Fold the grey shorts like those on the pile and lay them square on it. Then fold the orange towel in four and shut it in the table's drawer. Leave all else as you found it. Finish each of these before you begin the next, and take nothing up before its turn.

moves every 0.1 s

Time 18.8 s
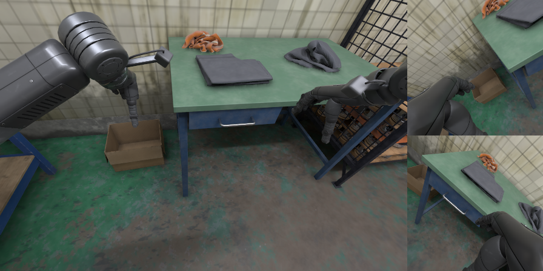C547 R574575337500600500473500596096t515488623i521606624m504606625r487607622l472604602e631529253 L457577346500600500527500404096t515512623i521394624m504394625r487393622l472396602e404555276 E484534

R499499499 L499499499
E490500
E466501
E433501
R500498498 E399502
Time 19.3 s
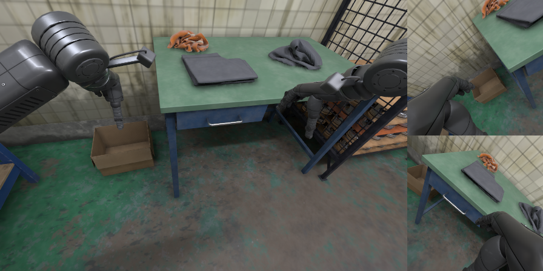C547 R562575345500600500463500593096t515488623i521606624m504606625r487607622l472604602e628529267 L444577341500600500537500407096t515512623i521394624m504394625r487393622l472396602e400555265 E478535

E375503
E366503
E373503
E397502
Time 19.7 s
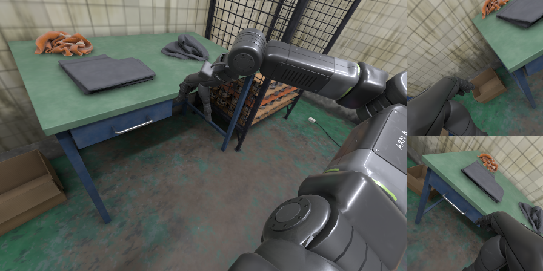C543 R496577361500600500422500562096t515488623i521606624m504606625r487607622l472604602e591531326 L395578298500600500578500438096t515512623i521394624m504394625r487393622l472396602e394557211 E448535

E432501
hold
hold
hold
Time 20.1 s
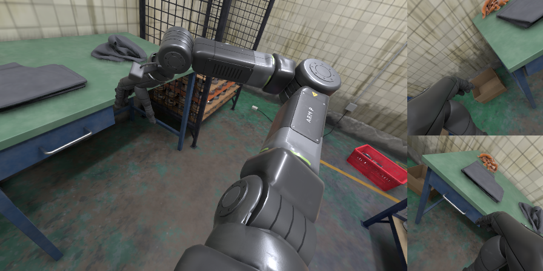C540 R465577357500600500410500543096t515488623i521606624m504606625r487607622l472604602e566532345 L382579273500600500591500458096t515512623i521394624m504394625r487393622l472396602e401558188 E435535

hold
hold
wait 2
R501496499 L501495499
R501490498e500499502 L502489499e504499503
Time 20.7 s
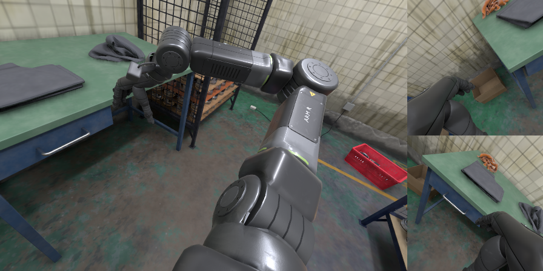C540 R464577356500600500409500542096t515488623i521606624m504606625r487607622l472604602e565532345 L382578272500600500591500458096t515512623i521394624m504394625r487393622l472396602e401558187 E434535

R501483498501500501500e501497504 L502482498501500501500e508496504
R501477498e501494505 L502477498e511490504
R502474499e499492505 L501475498e511484504
R501471499e498489504 L501472499e511481506
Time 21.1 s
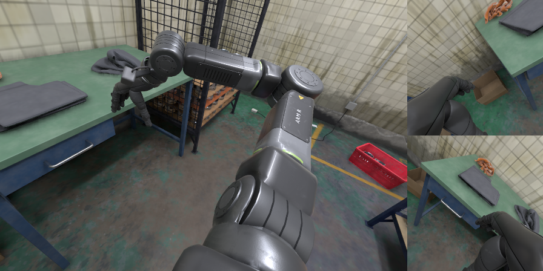C539 R459577358499600500409499541096t515488623i521606624m504606625r487607622l472604602e560538349 L377578274499600501591501459096t515512623i521394624m504394625r487393622l472396602e400562190 E434535

R501473499e499483502 L500473499e510481505
R501476499e501475499 L500476499e510481504
R500477499e502468497 L500478498e510481502
R500477499e502464496 L501477499e510480502
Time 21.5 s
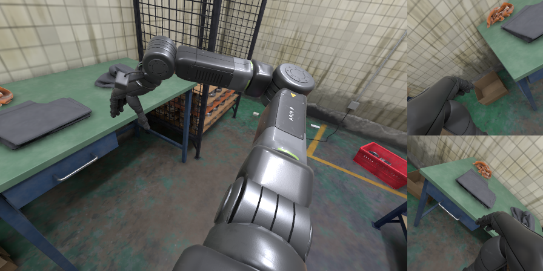C538 R452578361499600500409499541096t515488623i521606624m504606625r487607622l472604602e553540352 L370579276499600500591501459096t515512623i521394624m504394625r487393622l472396602e398566194 E434535

R500476499e501463496 L500477499e509479503
R500478499e501466496 L500479499e509480503
R500478498e501467497 L500480499e508481502
R500477499e501468497 L500477499e508480503
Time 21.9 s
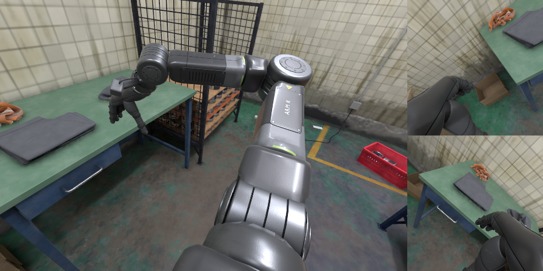C537 R447579363499600500409499541096t515488623i521606624m504606625r487607622l472604602e548535353 L365580278499600500591501459096t515512623i521394624m504394625r487393622l472396602e396568197 E434535

R500478499e500469497 L501479499e508481503
R500477499e500469497 L501477499e508480503
R500478498e500470498 L500478498e507480503
R500476499e499470498 L500477498e507480503
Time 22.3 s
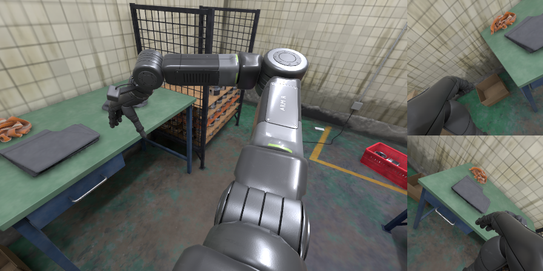C537 R443581365499600500409499541096t515488623i521606624m504606625r487607622l472604602e544532354 L361582280500600500591501459096t515512623i521394624m504394625r487393622l472396602e395570199 E434535

R500476499e499470498 L500478499500500500500e507480504
R500476499500500500500e499471498 L500477499e507480505
R500478498e499473498 L500478499e507482505
R500479499e499475499 L500480498e507484505
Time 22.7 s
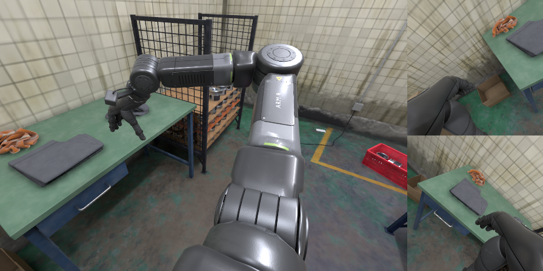C536 R440582366500600500409500541096t515488623i521606624m504606625r487607622l472604602e541530354 L358583281500600500591500459096t515512623i521394624m504394625r487393622l472396602e395572202 E434535

R500483499500500500500e499477500 L500484499e507486504
R500489499e499484500 L500489499500500500500e506493505
Le504500505
L501500498
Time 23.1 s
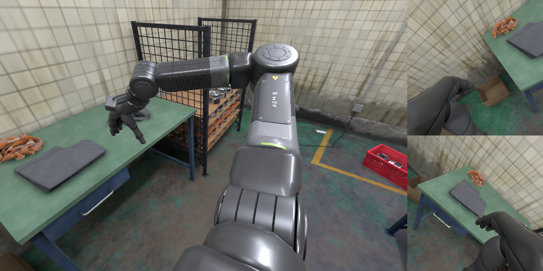C536 R438584367500600500409500541096t515488623i521606624m504606625r487607622l472604602e539528354 L357586282500600500591500459096t515512623i521394624m504394625r487393622l472396602e396575204 E434535

L501498498500500500500
hold
hold
hold
R501498494 L503498492e497498493
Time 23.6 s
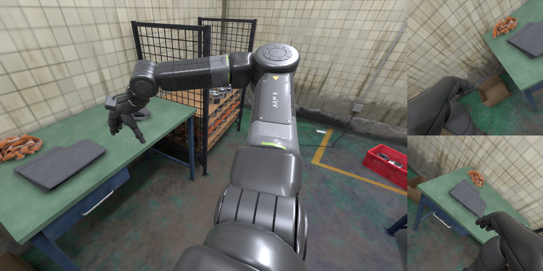C536 R438584367500600500409500541096t515488623i521606624m504606625r487607622l472604602e539528354 L357585282500600500591500459096t515512623i521394624m504394625r487393622l472396602e396575204 E434535

R500499490 L506499484e494498483
R500500484 L510499473e493502473
R500500479 L512500466
R500500477 L514501462
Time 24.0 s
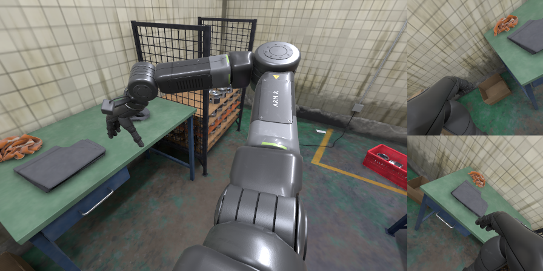C536 R438584362500600500409500541096t515488623i521606624m504606625r487607622l472604602e539527354 L360585273499600500591501459096t515512623i521394624m504394625r487393622l472396602e394576194 E434535

R500501477 L515501462
R500502477 L514500462
R500502477 L514500462
R499501477 L514501462e499499462
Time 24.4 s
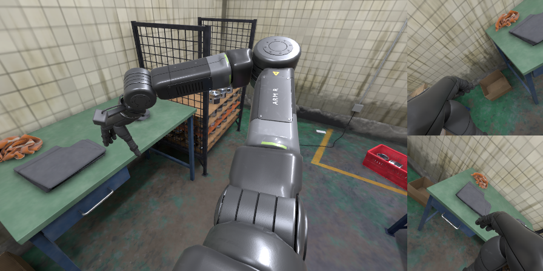C536 R438585353500600500409500541096t515488623i521606624m504606625r487607622l472604602e538524353 L366586258500600500591501459096t515512623i521394624m504394625r487393622l472396602e394581181 E434535

R499500478 L514501463e499491457
R500501477 L514500461e500486455
R500501477 L515500462e504492458
R500502477 L514501462e506491458
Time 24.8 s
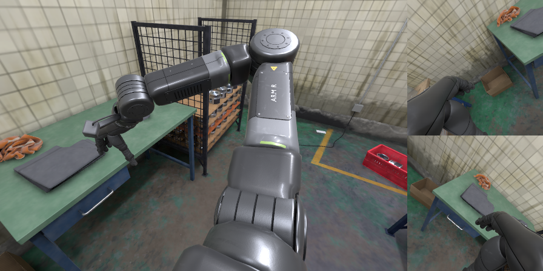C536 R438586344500600500409500541096t515488623i521606624m504606625r487607622l472604602e535521353 L372587243500600500591500459096t515512623i521394624m504394625r487393622l472396602e394577164 E434535

R499501478 L514500463e509492459
R500502478 L514501462e512495459
R499501477 L514500463e514497462
R500502477 L514502462
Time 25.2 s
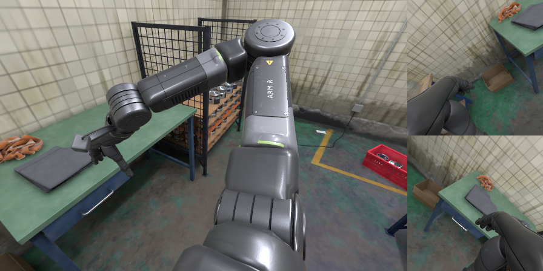C536 R437588336500600500409500541096t515488623i521606624m504606625r487607622l472604602e531517352 L377588228500600500591501459096t515512623i521394624m504394625r487393622l472396602e399575147 E434535

R499501478 L514501462
R500501479 L514501463
R499501479 L513501465
R500501483 L511501471
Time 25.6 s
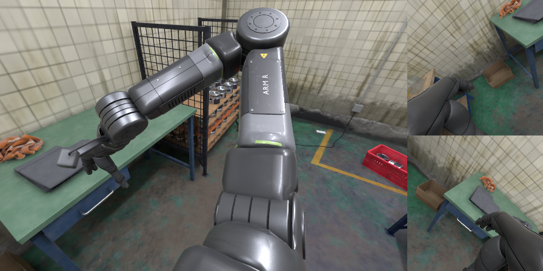C536 R437588327500600500409500541096t515488623i521606624m504606625r487607622l472604602e526513350 L383588213500600500591500459096t515512623i521394624m504394625r487393622l472396602e408573131 E434535

R500500488 L507500479
R500501494 L504499490
hold
hold
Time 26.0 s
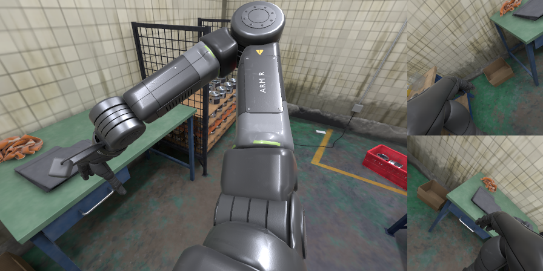C536 R437589324500600500409500541096t515488623i521606624m504606625r487607622l472604602e524511350 L385589208500600500591500459096t515512623i521394624m504394625r487393622l472396602e412571125 E434535

hold
hold
hold
hold
R500498500
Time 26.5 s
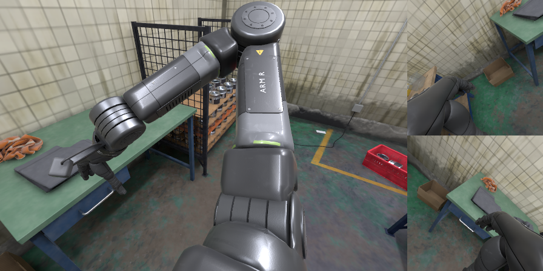C536 R437589324500600500409500541096t515488623i521606624m504606625r487607622l472604602e524511350 L385589208500600500591500459096t515512623i521394624m504394625r487393622l472396602e412571125 E434535

hold
hold
hold
E508503
E529511
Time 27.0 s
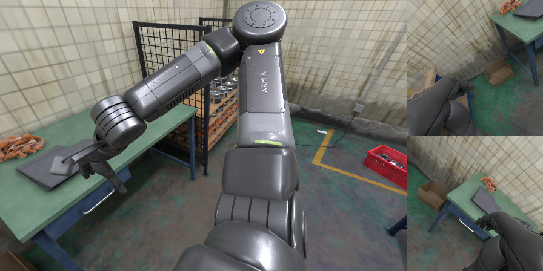C536 R438588325500600500409500542096t515488623i521606624m504606625r487607622l472604602e526511349 L384588210500600500591500458096t515512623i521394624m504394625r487393622l472396602e411571126 E435536

E561522
E596534
E624544
E639550
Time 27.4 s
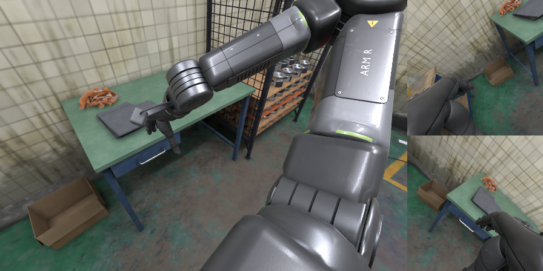C543 R471586340500600500427500568096t515488623i521606624m504606625r487607622l472604602e562508336 L384586247500600500573500432096t515512623i521394624m504394625r487393622l472396602e383568160 E453542

E641551
E628546
E601537
E565523
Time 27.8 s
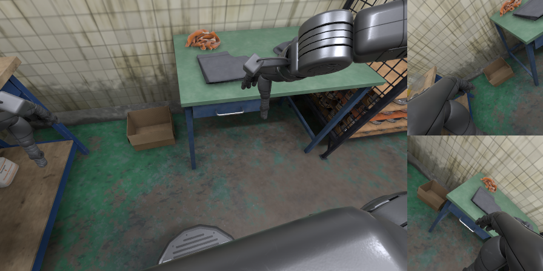C555 R538582340500600500477500597096t515488623i521606624m504606625r487607622l472604602e611504285 L414582311500600500523500403096t515512623i521394624m504394625r487393622l472396602e364564239 E487555

hold
hold
hold
hold
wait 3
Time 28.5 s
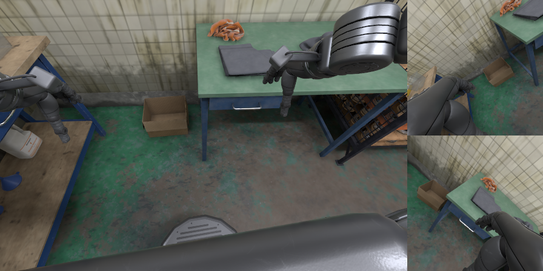C557 R546581337500600500485500599096t515488623i521606624m504606625r487607622l472604602e614504277 L420581318500600500515500401096t515512623i521394624m504394625r487393622l472396602e365564250 E491556

B501498500
B504494499
B508488499
L502500502 B512483498
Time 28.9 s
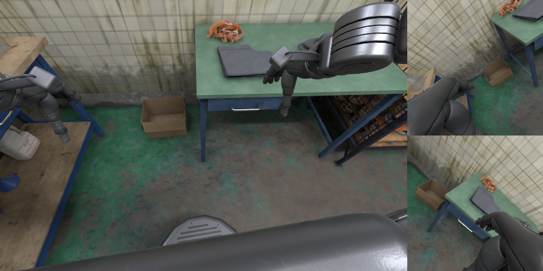C557 R546581337500600501485499599096t515488623i521606624m504606625r487607622l472604602e615504277 L420581318500600500515500401096t515512623i521394624m504394625r487393622l472396602e365564250 E491556

B515478498
B519473497
B522468497
B525463496
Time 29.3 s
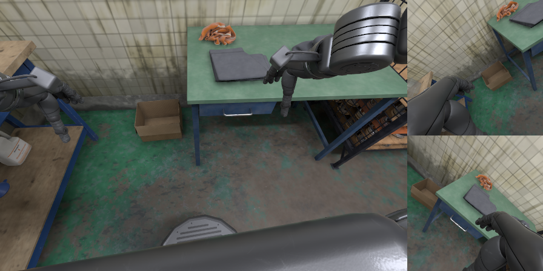C557 R546581337500600500485500599096t515488623i521606624m504606625r487607622l472604602e613504276 L420582318500600500515500401096t515512623i521394624m504394625r487393622l472396602e364564249 E491556

R501500501499500500500 B527459496
R502500501 B530455495
B533451495
B535448494
